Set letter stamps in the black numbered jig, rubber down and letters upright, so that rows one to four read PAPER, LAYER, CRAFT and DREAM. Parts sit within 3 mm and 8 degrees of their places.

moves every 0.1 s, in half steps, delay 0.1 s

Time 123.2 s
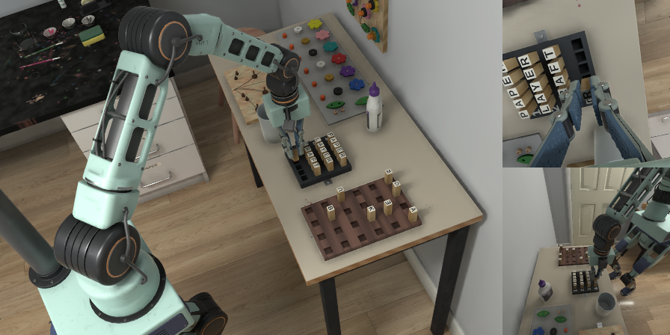C550 R484762478500600500405500468013e439633432

hold
hold
R500502500
R500506500
R500508500
R500510500
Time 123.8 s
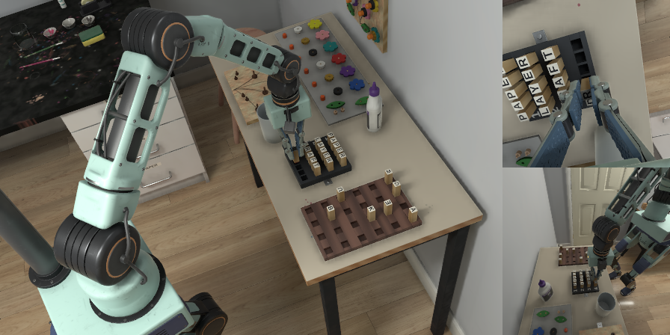C550 R484763478500600500405500469013e440634433

R500512500
R500512500
R500510500
R500510500
R500510500
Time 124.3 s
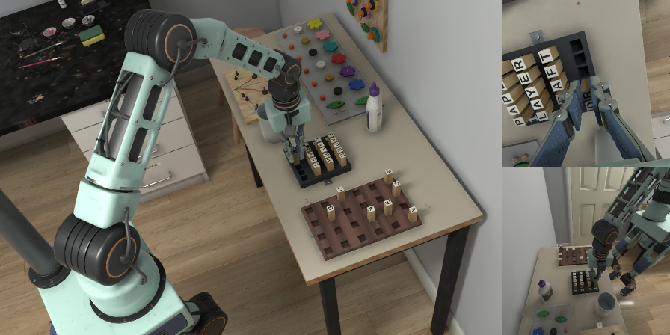C550 R484766478500600500405500469013e441635434

hold
hold
R498500499500500500510
R500500500500500500509
R500500500
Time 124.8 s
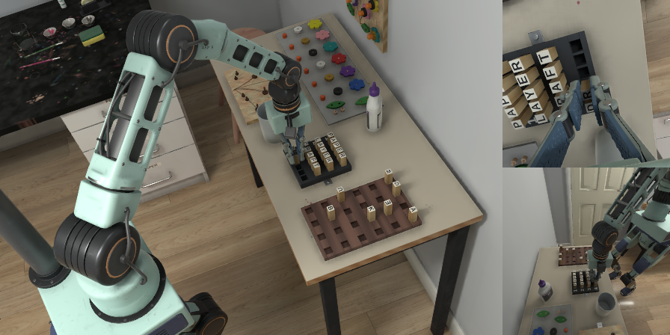C550 R484768478500600500405500469013e441636434

hold
hold
hold
R500488500
R500476500
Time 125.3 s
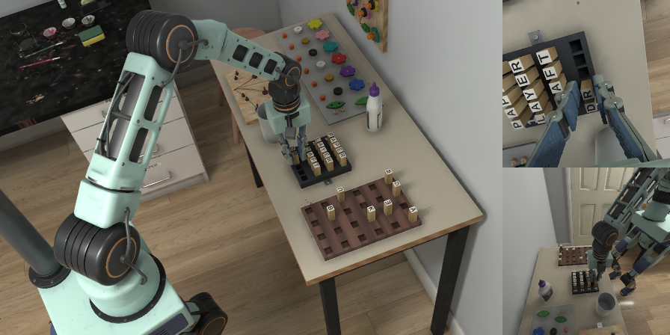C550 R484767478500600500405500469022e441636434

R501462498
R508458496
R523464482
R543478466
R568492445
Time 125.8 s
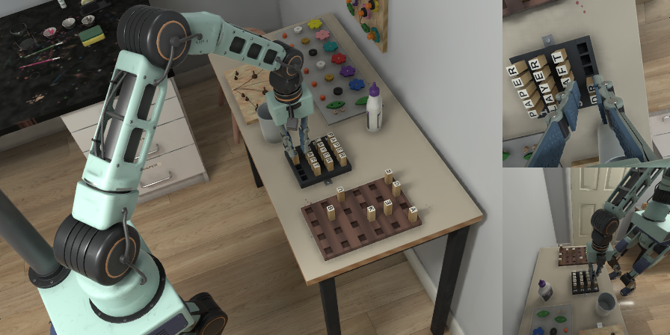C550 R487758476500600500405500469022e440631430

R585498430
R598500417
R604500414
R605502412
R605502415
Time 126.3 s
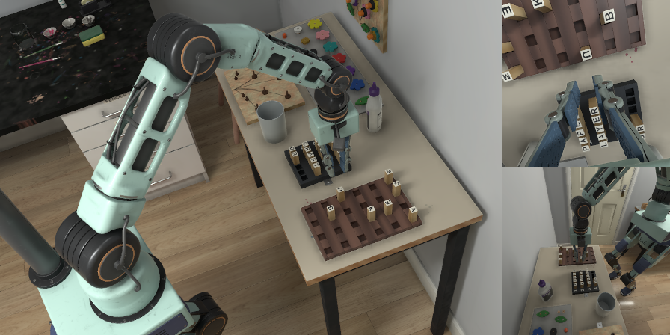C550 R512758455500600500405500469022e452632421

R598500422
R585500430
R562504448501500498500
R538510466
R519518484
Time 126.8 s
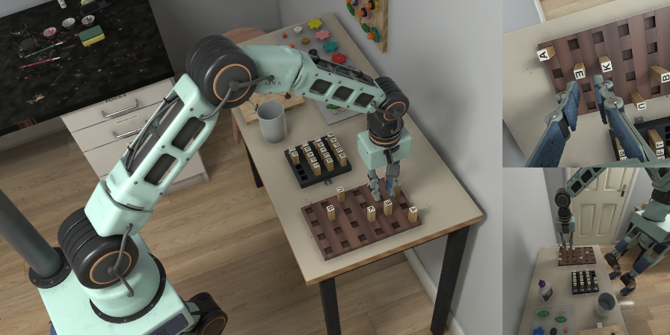C550 R534758436500600501405500469022e466638412

R505528496
R502532501
R500532500
R500526500
R500518500
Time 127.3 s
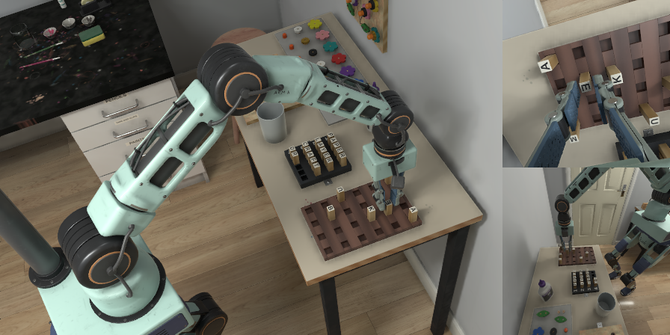C550 R536766435500600500405500469022e470642412

hold
R500502500
hold
hold
R500500500500500500485
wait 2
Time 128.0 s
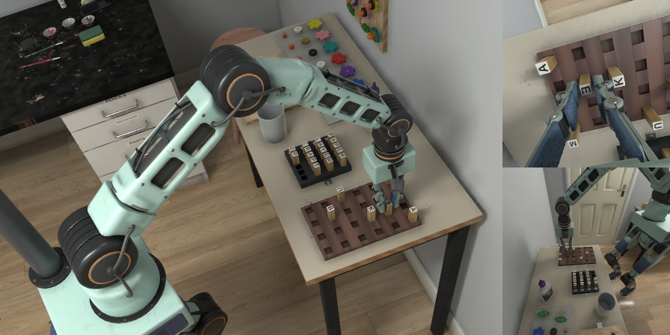C550 R536767435500600500405500469020e470644412

hold
hold
hold
R500492500
R500476500e497486491
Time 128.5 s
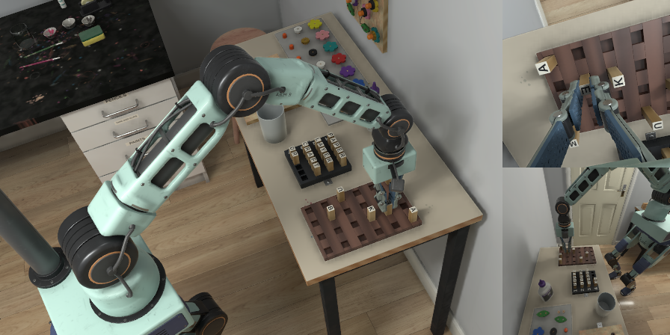C550 R536767435500600500405500469013e470644412

R495458504500492500500
R488442511500478500500
R472440522500452500500
R457450534499422502500
R446468543499402502500
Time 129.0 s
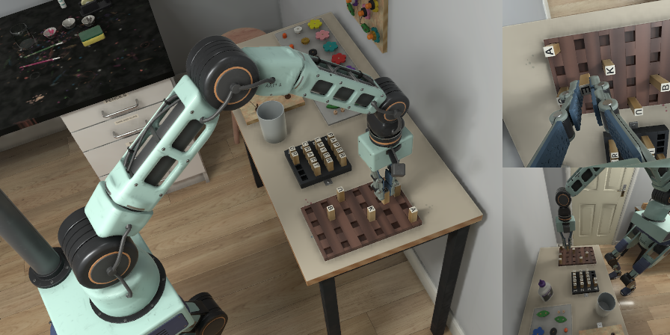C550 R533756438501600501412501452013e466636409

R441486547499392502500
R438498547501388503500
R438502547501390503500
R438500547502388501500
R438500547502388501500
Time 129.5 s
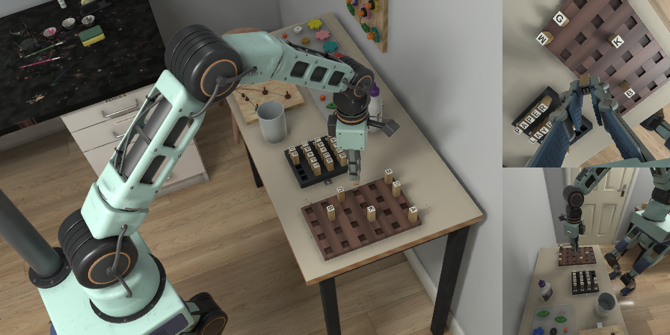C550 R517752450500600500492500400013e461629408

R439500546501388503500
R441500547501390503500
R438502547502390501500e505502496
R438502547502390501500e506504499
R439508546502392501500e507510505
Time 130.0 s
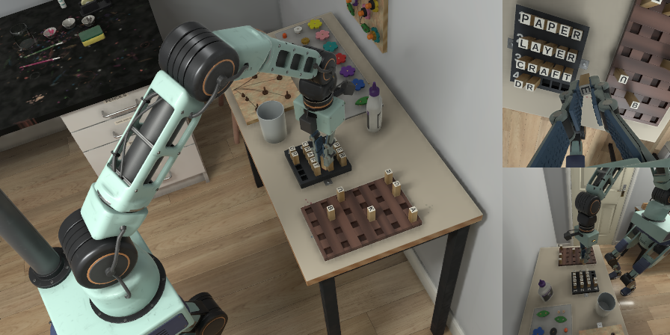C550 R500752463500600500582500443013e460628407

R442520545502394501500e512518511
R451532536502412501500e514524515
R466540525502438501500e515526517
R481538514500466500500e511524515
R494530505500486500500
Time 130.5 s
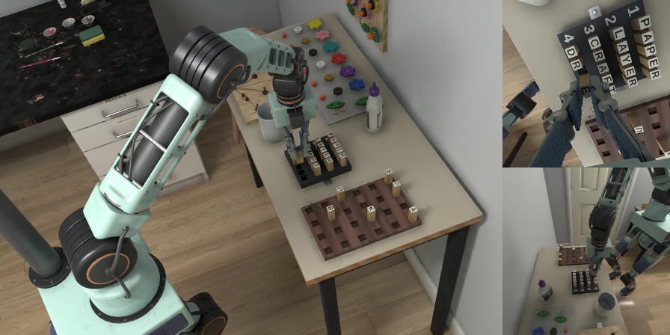C550 R487758473500600500597500525013e463633410

R499518502
R500508500
hold
hold
hold
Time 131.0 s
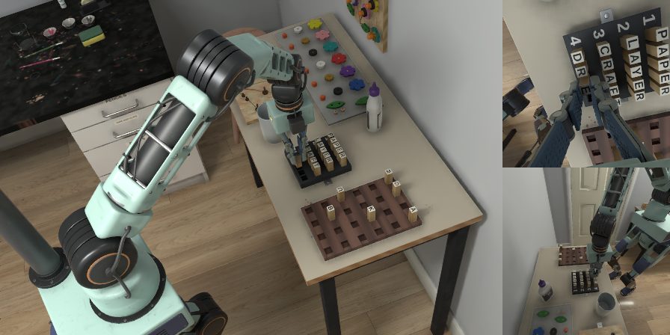C550 R486763474500600500595500531013e464636412

R500502500
R500506500
R500510500
R502512501
R502512501
R500510500
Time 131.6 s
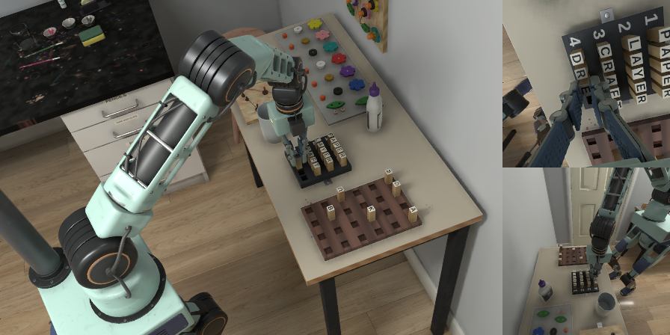C550 R486765474500600500595500531013e465637412

R500510500
R500512500
R500510500
R500506500
hold
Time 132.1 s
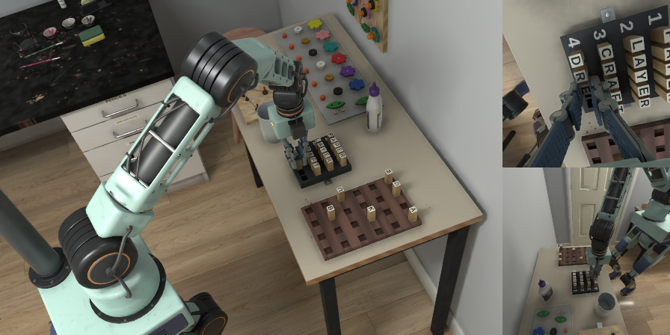C550 R486767474500600500595500531013e465638413

hold
R500500500
hold
hold
hold
R500500500500500500510
R500500500500500500509
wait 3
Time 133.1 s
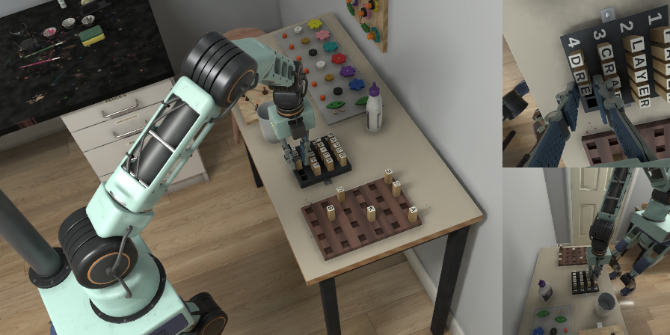C550 R486767474500600500595500531022e465638413

hold
R500490500
R500478500
R501464498
R506458495
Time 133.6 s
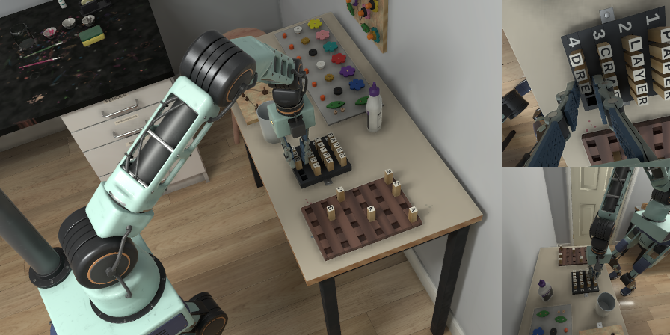C550 R486765474500600500595500531022e465637412

R522464486
R538478473
R563490454
R584498439
R599502427
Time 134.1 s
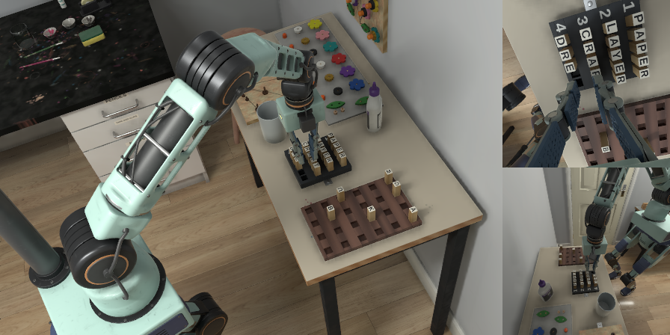C550 R494757468500600500595500531022e466633406

R608500421
R612500419
R612502419
R613500418
R609500420
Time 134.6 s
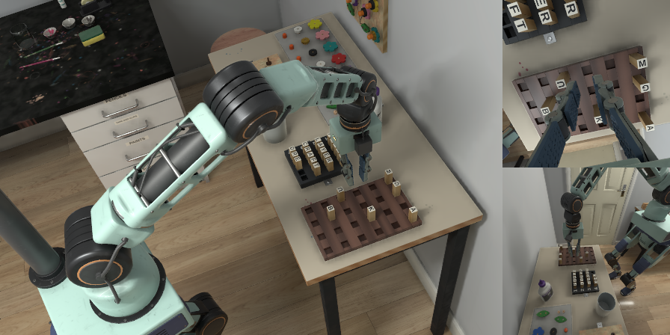C550 R520757449500600500595500531022e476639392

R599500427
R585502440
R558504458
R538510473
R518520488
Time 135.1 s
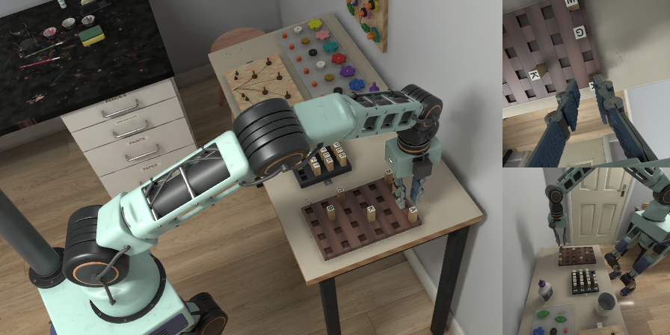C550 R547758429499600500595501531022e484648383

R505528496
R500532500
R500532500e508518496
R499526502
R500518500
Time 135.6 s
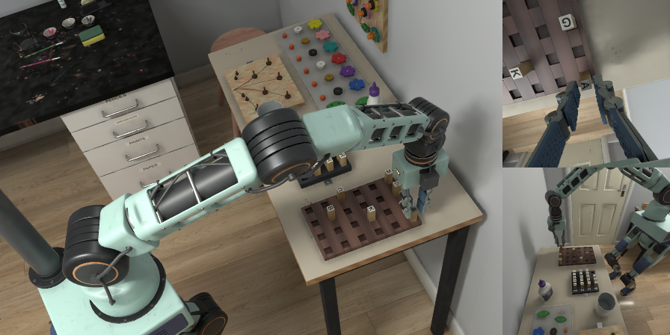C550 R550765427500600500595500530022e486654383

hold
R500504500
hold
hold
R500500500500500500485
hold
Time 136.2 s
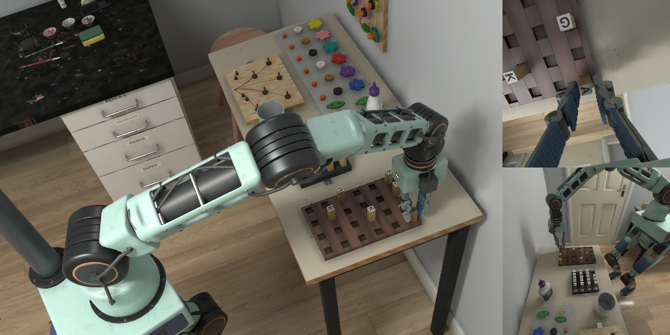C550 R550767427500600500595500530022e487655383

hold
hold
hold
hold
R500498500
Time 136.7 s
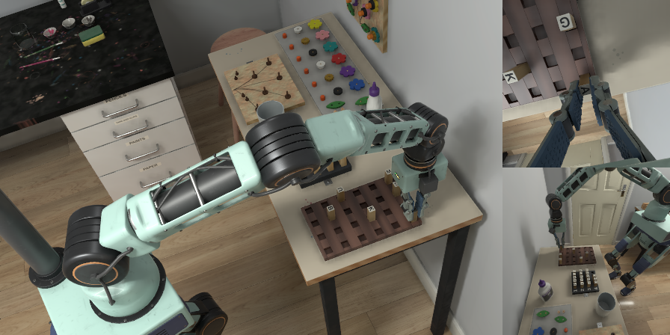C550 R550767427500600500595500530013e487655383

R500484500
R499468502
R496448502
R490438508
R469444520
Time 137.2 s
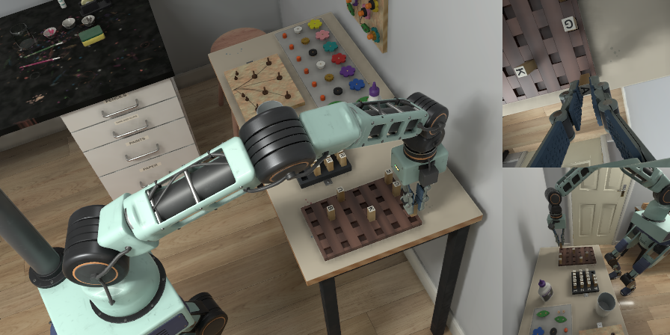C550 R549759427500600500595500530013e485651383

R449458535
R423478551
R404492565
R389500572
R386500574
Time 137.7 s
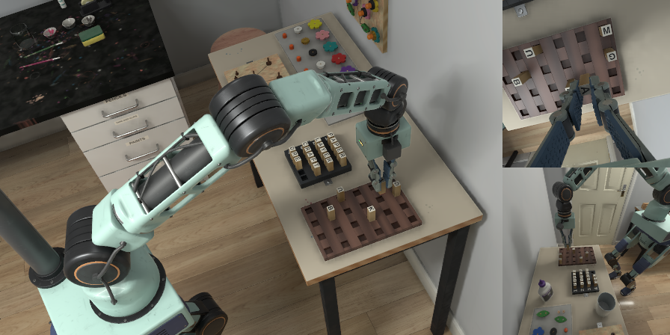C550 R530751440501600500595499530013e478638386

R386500574
R386500577
R388500574
R396502569e470488540
R415514556
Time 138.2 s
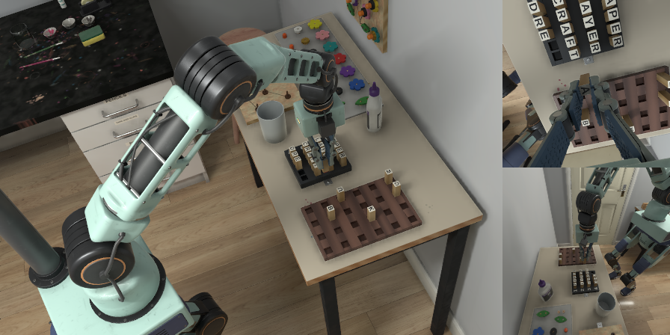C550 R500752461501600500595500531013e467630399

R437526542
R464536524
R482540512
R494536505
R499526502
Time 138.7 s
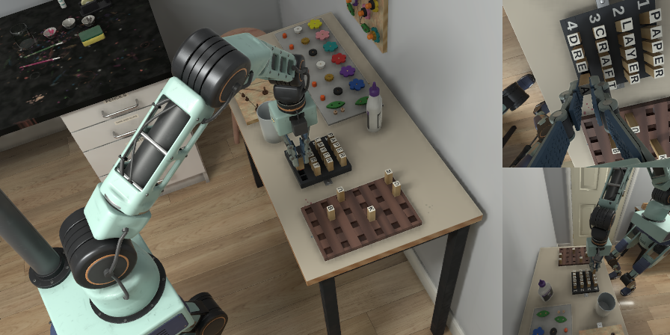C550 R487760469500600500595500531013e464632407

R501514498
R501504498
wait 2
R500500500
R500502500
R501506503
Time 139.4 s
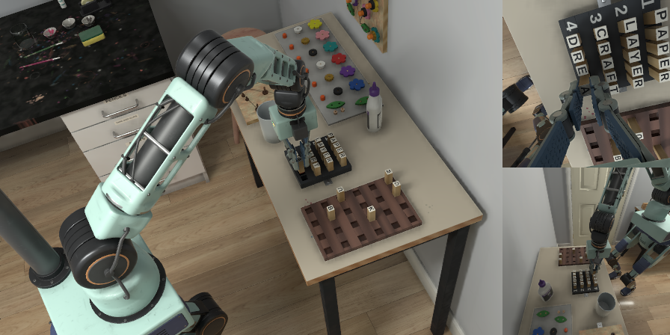C550 R487763469500600500595500531013e465634408

R501510503
R500510500
R500510500
R500510500
R500510500
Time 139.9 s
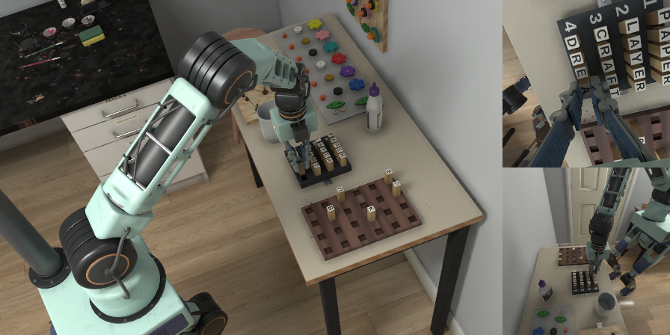C550 R487765469500600500595500531013e465635409

R498510499
R498510499
R500508500
R500504500
R500502500
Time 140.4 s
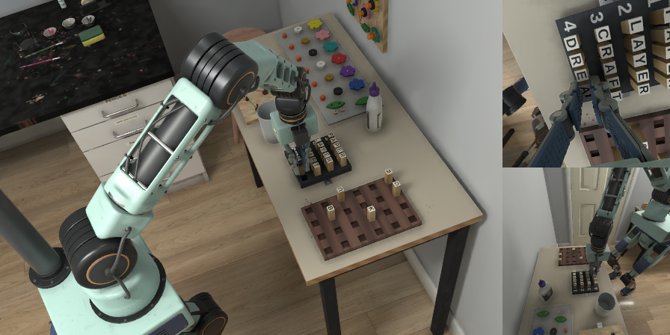C550 R487767469500600500595500531013e466637410

hold
hold
R500500500500500500510
R500500500500500500509
hold
hold
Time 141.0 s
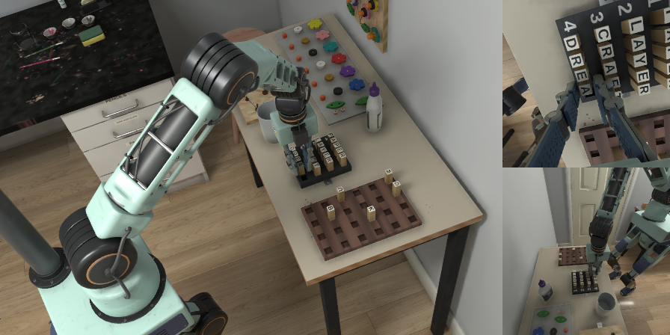C550 R487768469500600500595500531023e466637410

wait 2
R500488500
R500476500
R500464500500502500500
R504458501500504500500
R522464496500518500500
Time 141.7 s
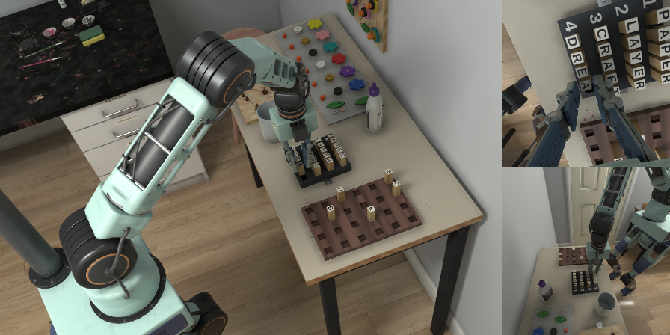C550 R487763469500600500595500530022e465634409

R544478489500536500500
R577492483498562499500
R602498478498586499500
R620502474500602500500
R628502469500608500500
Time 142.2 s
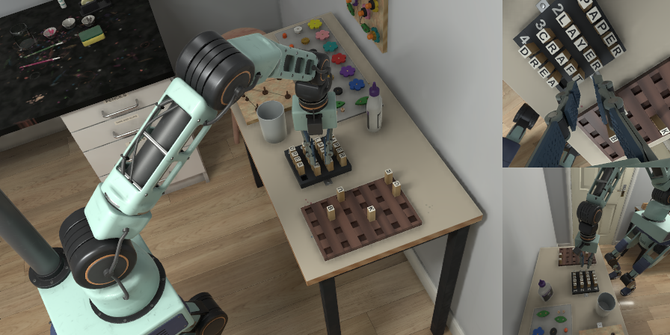C550 R503757466500600500599500485022e466634407

R630500471498608499500e535552505
R620502474499600497500
R600506479499584497500
R573508485499562497500
R542518492499536497500
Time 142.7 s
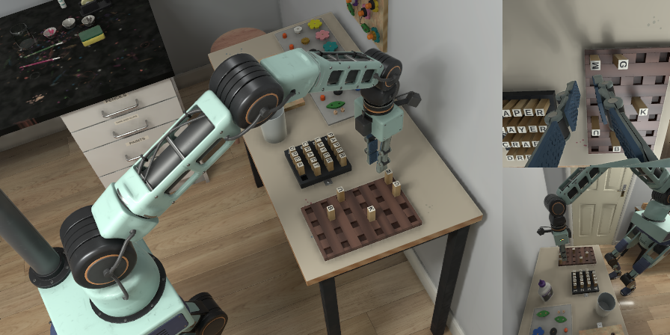C550 R535758458499600500546500411022e475648409

R517528497499514497500
R504532501
R500532500501500498500
R500526500
R498520499
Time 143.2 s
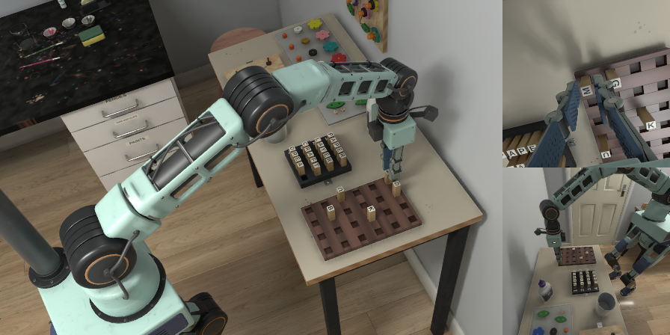C550 R541765457500600500530500405022e478656411

R500510500
hold
hold
hold
R500500500500500500485
hold
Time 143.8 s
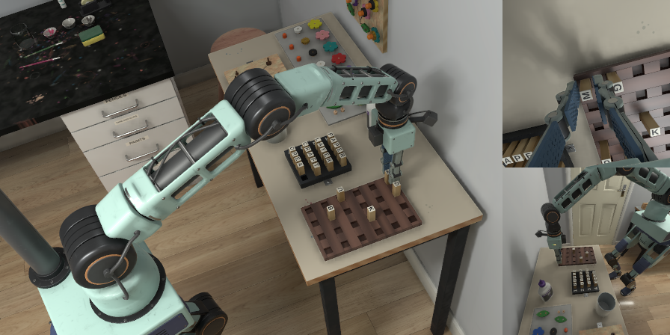C550 R541767457500600500531500405022e478657411

hold
hold
hold
hold
hold
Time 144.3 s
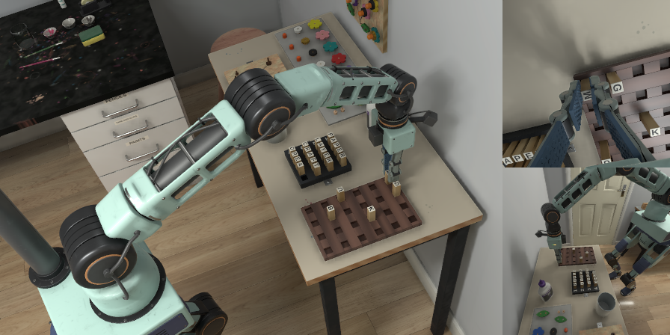C550 R541767457500600500531500405013e478657411

hold
R500492500
R500476500
R492456502500506500500
R478442504500518500500
R451440507499542502500
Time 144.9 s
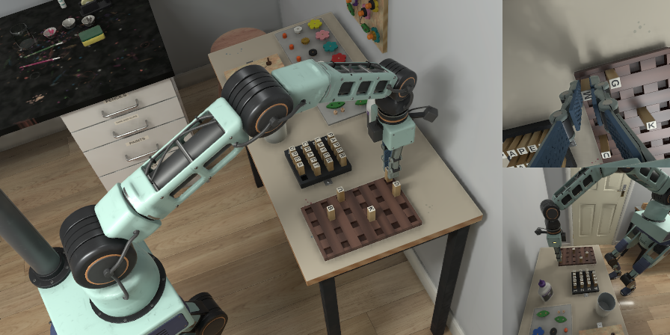C550 R540762457501600500529500404013e477653410

R417450511499572502500
R392468515497592501500
R377484517498606499500
R374498517498610499500
R372500516499612502500
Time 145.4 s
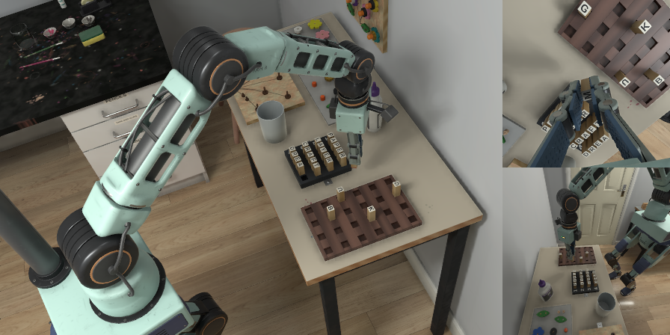C550 R517752461501600500462501407013e460633415

R388508515499600502500
R409520512500582500500
R435532509500558500500
R468540504499530502500e495512518
R490540500499510502500e513518514
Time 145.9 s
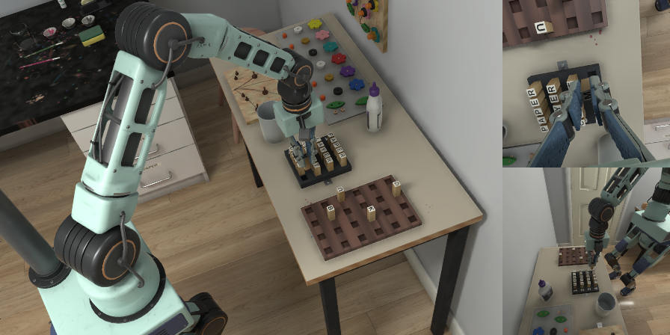C550 R491755464501600500408501461013e441625423

R498532499e512516508
R500518500
hold
hold
R500500500
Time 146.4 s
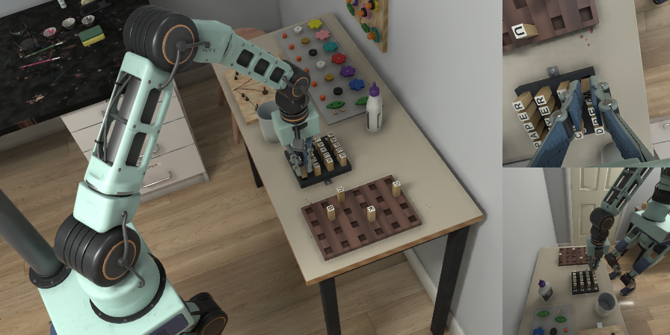C550 R488763464500600500405500469013e444629425

hold
R500504500
R500508500
R500510500
R500510500
R500512500
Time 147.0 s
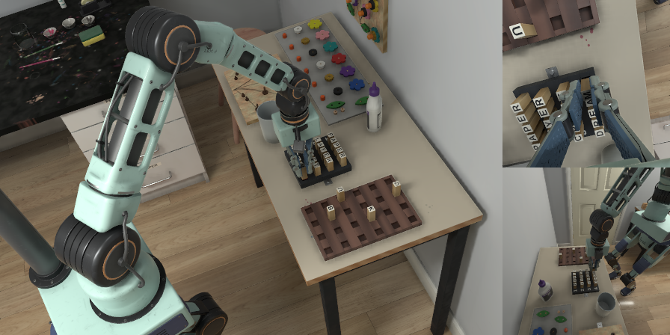C550 R488764464500600500405500469013e444630426

R500512500
R500510500
R500510500
R500510500
hold
